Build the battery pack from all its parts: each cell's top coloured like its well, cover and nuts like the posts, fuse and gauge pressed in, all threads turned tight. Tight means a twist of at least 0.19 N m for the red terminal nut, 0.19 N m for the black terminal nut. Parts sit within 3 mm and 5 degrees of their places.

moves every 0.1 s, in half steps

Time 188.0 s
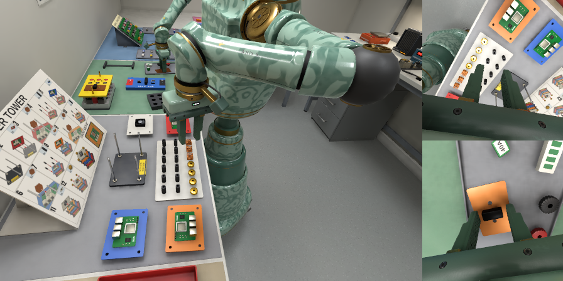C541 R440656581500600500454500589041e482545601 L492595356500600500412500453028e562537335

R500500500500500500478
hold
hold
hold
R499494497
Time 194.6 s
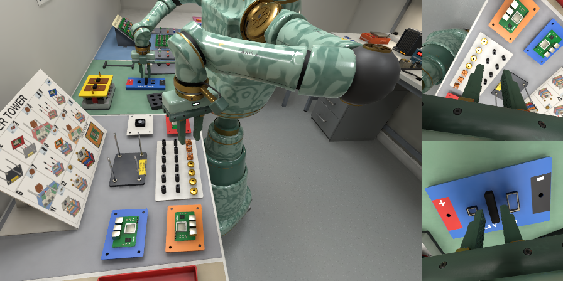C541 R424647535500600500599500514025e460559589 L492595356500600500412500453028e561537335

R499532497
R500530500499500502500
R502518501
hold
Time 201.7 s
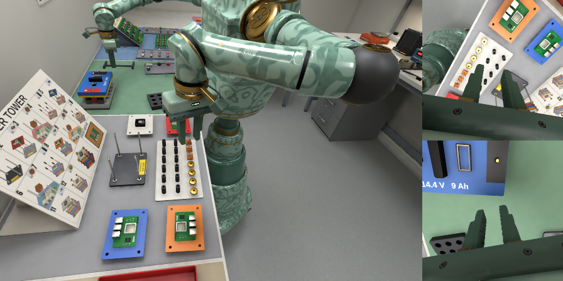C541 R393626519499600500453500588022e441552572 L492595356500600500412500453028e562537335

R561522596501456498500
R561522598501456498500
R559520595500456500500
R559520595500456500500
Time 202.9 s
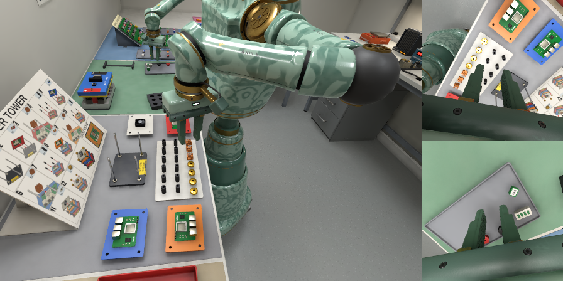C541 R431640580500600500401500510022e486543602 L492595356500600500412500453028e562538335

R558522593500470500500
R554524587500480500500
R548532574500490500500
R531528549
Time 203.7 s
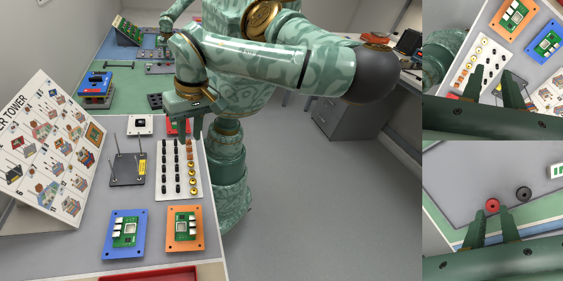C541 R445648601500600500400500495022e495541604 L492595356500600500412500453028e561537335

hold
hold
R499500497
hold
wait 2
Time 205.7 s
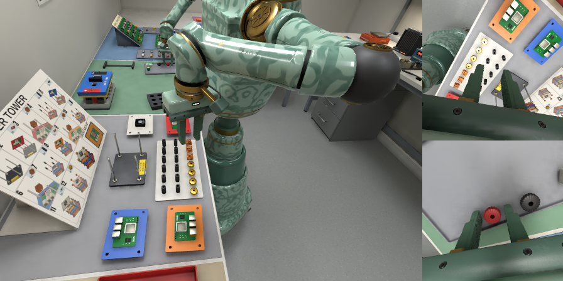C541 R445656601500600500400500495035e489544603 L492595356500600500412500453028e561537335

hold
hold
hold
R496484492
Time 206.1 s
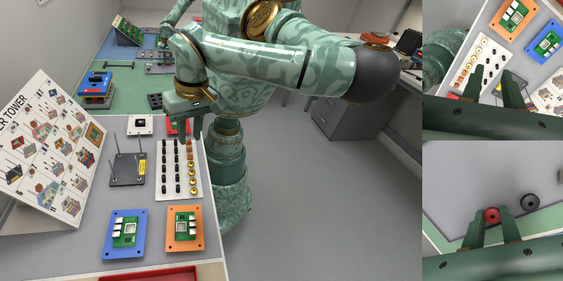C541 R445656601500600500400500495023e489544603 L492595356500600500412500453028e561537335

R490460480
R477450456500496500500
R464462428500490500500e494506500
R453474411500482500500
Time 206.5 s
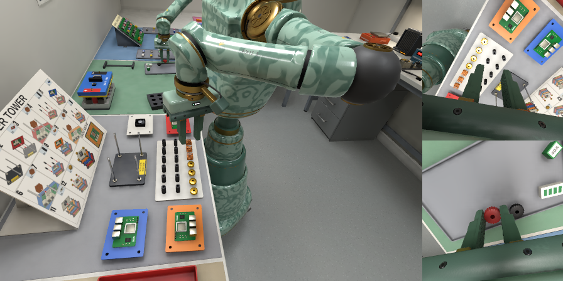C541 R440648592500600500400500491023e491542603 L492595356500600500412500453028e561537335

R449480405500474500500
R449480405500468500500
R451480406500466500500
R453480407500466500500
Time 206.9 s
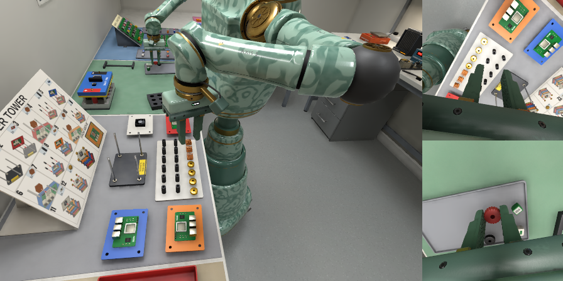C541 R429644572500600500405500470023e480545600 L492595356500600500412500453028e561537335

R451480406498466499500
R451480406498466499500
R451480406500466500500
R451480406500468500500
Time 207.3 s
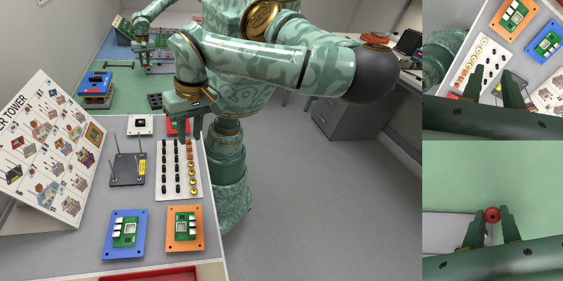C541 R419639552500600500415500447023e466549594 L492595356500600500412500453028e561537335

R451480406498468499500
R451480406497466501500
R451480406499466502500
R451480406499466502500e430500435
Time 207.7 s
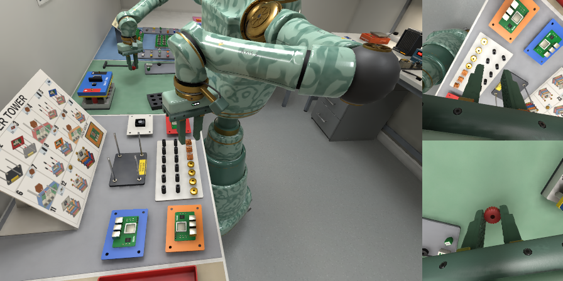C541 R408635533500600500430500428023e451551583 L492595356500600500412500453028e561537335

R451480406500468500500
R451478406500468500500
R451478406500466500500
R453478407499466502500
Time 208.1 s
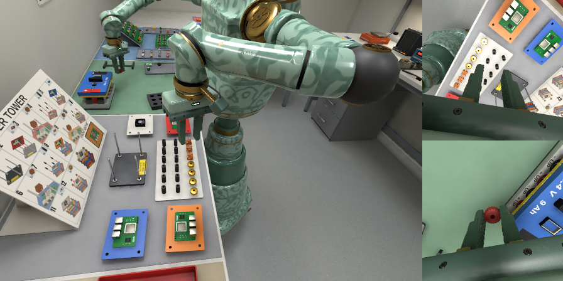C541 R398631513500600500450501414023e438551567 L492595356500600500412500453028e561537335

R452480409499466502500
R451480406497466501500
R451480406497468501500
R451482406499472502500
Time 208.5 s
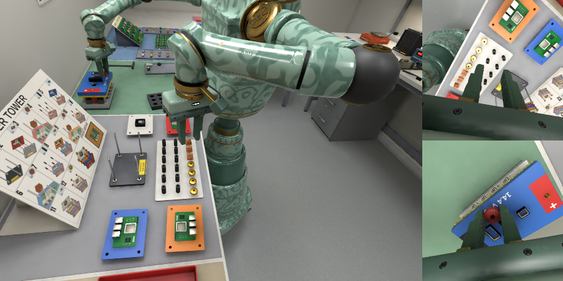C541 R387627493500600500472500404023e429550548 L492595356500600500412500453028e561537335

R453482407500476500500
R457498419500484500500
R466526439
R480536465
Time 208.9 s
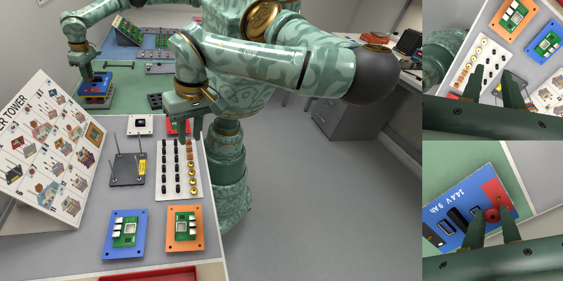C541 R379627475501600500484500401023e426552526 L492595356500600500412500453028e561537335

R492522487
hold
hold
hold
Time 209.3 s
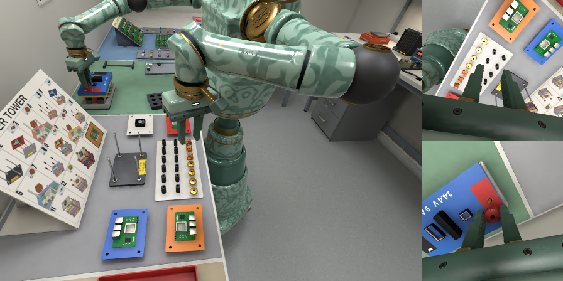C541 R378630474500600500484500401023e426554523 L492595356500600500412500453028e561537335

hold
R501500503
hold
R501498503
hold
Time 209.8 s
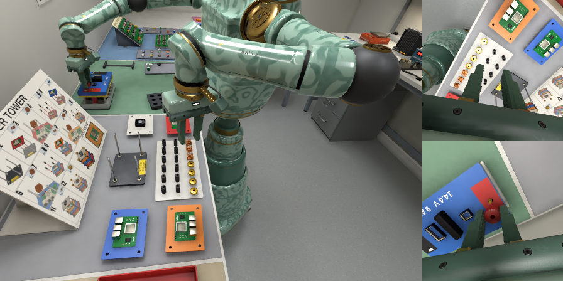C541 R378630474500600500484500401023e426554524 L492595356500600500412500453028e562537335

hold
hold
R513502498502500501500
R525504496
R520504498
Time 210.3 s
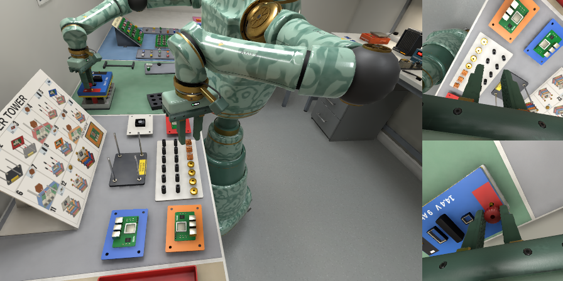C541 R380630473500600501484501401023e426554525 L492595356500600500412500453028e561537335

R510506501
R502510501
R500512500
R500512500
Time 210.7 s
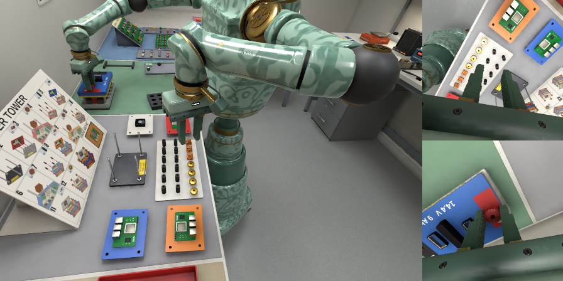C541 R381632473500600501484501401023e426555525 L492595356500600500412500453028e561537335

R502512501
R502508501
hold
hold
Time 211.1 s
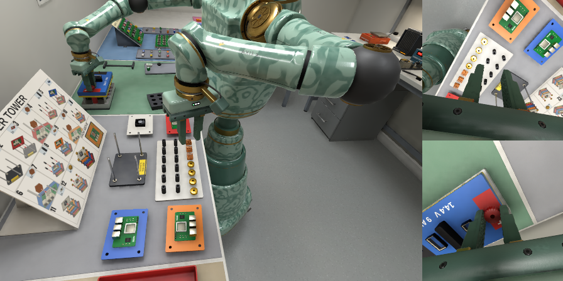C541 R381633474500600501484501401023e426555525 L492595356500600500412500453028e561537335

R500506500500546500500
R500506500499592502500
R500506500499612502500
R500506500499614502500
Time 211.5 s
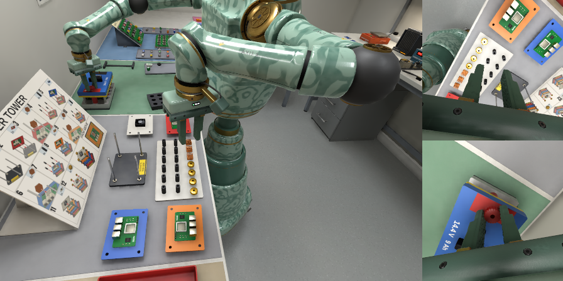C541 R381633474499600501430500429023e427556525 L492595356500600500412500453028e561537335

R500506500500614500500
R500506500500614500500
R500506500499614502500
R500506500499614502500
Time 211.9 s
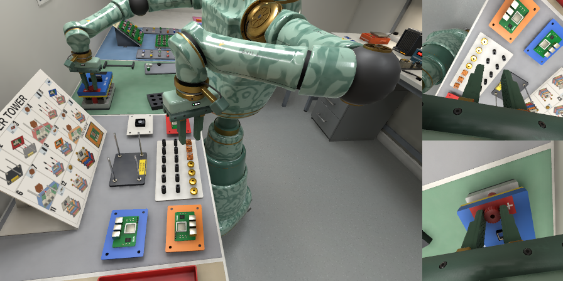C541 R381633474500600500400500503023e427558526 L492595356500600500412500453028e561537335

R500506500499616502500
R500506500500616500500e504520501
R500506500502616501500
R500506500502614501500
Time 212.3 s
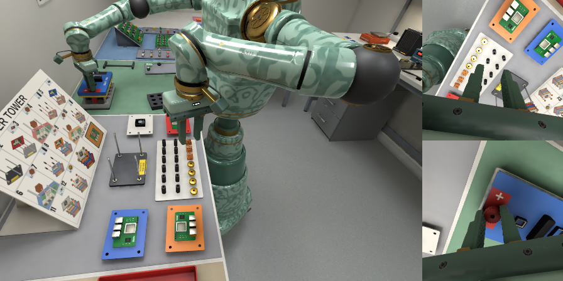C541 R381633474500600501435499576023e427561526 L492595356500600500412500453028e562537335

R500506500499614502500
R500506500499614502500
R500506500500614500500
R500506500500614500500
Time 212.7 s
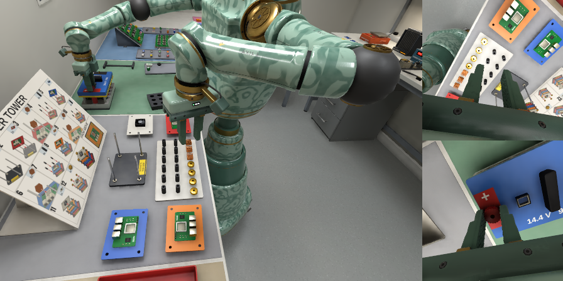C541 R381633473500600500511500599023e428563527 L492595356500600500412500453028e562537335

R500506500502614501500
R500506500502616501500
R500506500500616500500e507524498
R500506500500616500500
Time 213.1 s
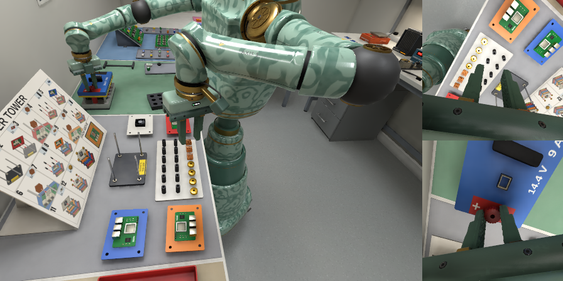C541 R381633473500600501581500559023e429566526 L492595356500600500412500453028e561537335

R500504500499614502500
R499504502499614502500
R499504502500614500500
R500504500500614500500e503508497
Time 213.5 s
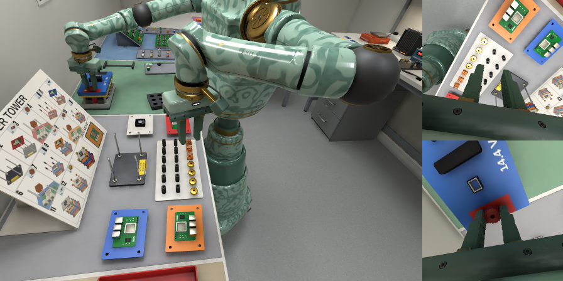C541 R381633473500600500598500481023e430570526 L492595356500600500412500453028e562537335

R500504500500614500500
R500504500500608500500
R502504501502570501500
R502504501500528500500
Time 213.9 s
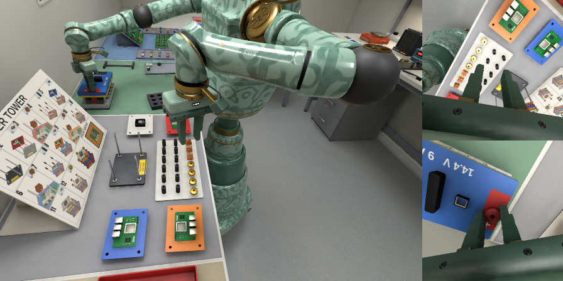C541 R381633473500600501570501429023e431571526 L492595356500600500412500453028e562537335

R502504501500506500500
hold
R500504500500500500511
hold
